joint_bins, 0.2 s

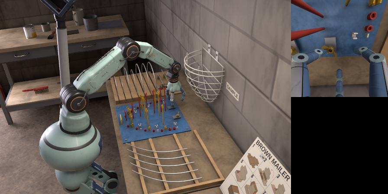R joints -20 47 75 -2 47 -39, 562 217 850, 3 4 -100, 50 87 5, 79, tips 0 -47 147, 42 24 147, -42 24 146. Torso joints 268. Base. Camera 126 -1310 1871, 14 84 -53, 98 -20 -7

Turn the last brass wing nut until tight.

128 128 127 146 132 119 144 128 128 128 128 128 128 128 128 128 128 128 128 128
